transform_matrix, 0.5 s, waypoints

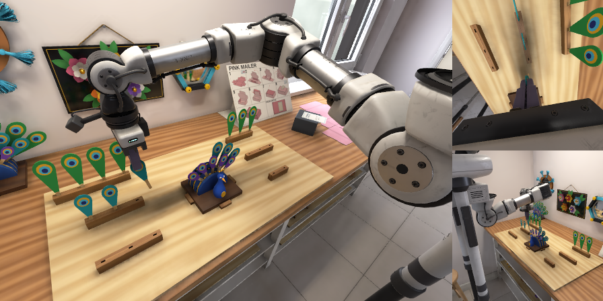R 671 284 174, 1 -6 -100, 100 -1 1, 1. Base. Camera 235 367 527, 61 -52 -59, -60 -80 8
matrix: 0.009 1.000 0.009 0.671 0.998 -0.008 -0.058 0.284 -0.058 0.009 -0.998 0.174; gripper: 0.001
base: 0.000 0.000 0.000

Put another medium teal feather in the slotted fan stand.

matrix: 0.009 1.000 0.005 0.649 0.879 -0.005 -0.477 0.233 -0.477 0.009 -0.879 0.158; gripper: 0.000
